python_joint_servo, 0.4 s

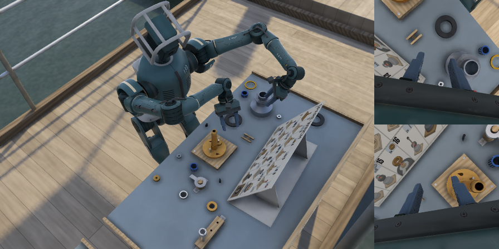R joints 113 -2 -99 96 -94 93 120, 428 57 188, 45 -20 -87, -41 -91 0, 56. L joints 121 48 -127 76 -41 98 -117, 454 293 207, -37 -33 -87, -68 74 1, 48. Torso joints 371. Base. Camera 1083 -711 1458, -50 39 -78, 67 74 -7
right.servo_j([1.968, -0.039, -1.735, 1.673, -1.638, 1.622, 2.098])
right.gripper.move(0.056)
left.servo_j([2.120, 0.835, -2.208, 1.328, -0.710, 1.711, -2.036])
left.gripper.move(0.048)
torso.move(0.371)
base.move(0.000, 0.000, 0.000)

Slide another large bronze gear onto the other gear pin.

right.servo_j([1.942, 0.333, -1.794, 1.970, -1.798, 1.439, 1.781])
